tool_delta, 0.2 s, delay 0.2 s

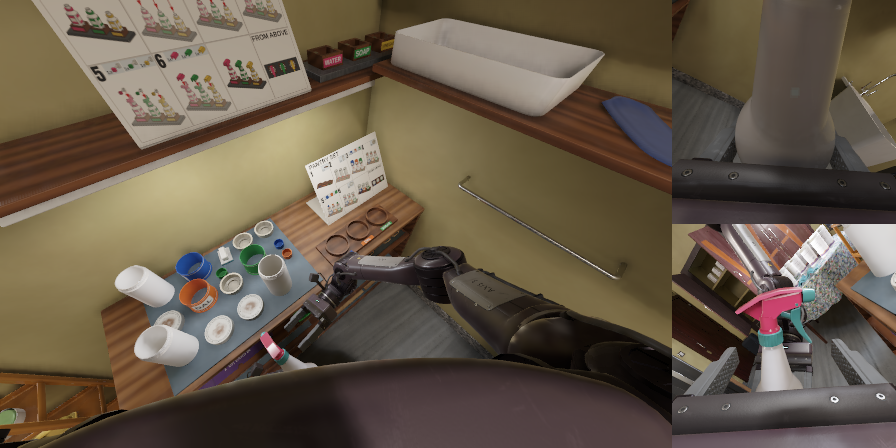R -113 699 133, -68 9 -73, -51 66 55, 104. L -70 792 26, 93 25 27, 37 -63 -69, 82. Base. Head -7 53. Camera 1648, 0 80 60, 100 0 0

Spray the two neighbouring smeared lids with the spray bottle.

R500500506500500500500 L500500500500500500496 B500500500
